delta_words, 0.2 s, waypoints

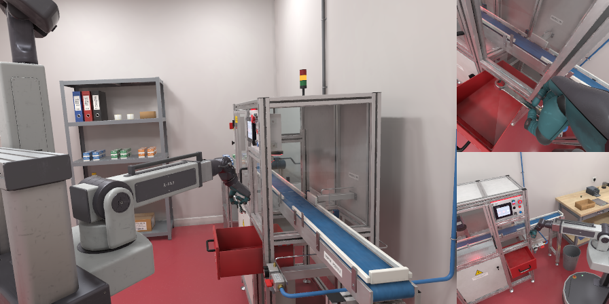R 26 424 1344, -20 96 21, 96 15 23, 0, tips 17 37 104, 19 58 104, 7 33 70, -8 29 64, -17 31 57. Camera 1397, -1 13 99, 100 5 0

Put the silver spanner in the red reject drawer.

R left 13 down 30 away 44 tipnear 2 cw 1 tipleft 1 open 1t500504498i501494496m500500500r500500499l501500500
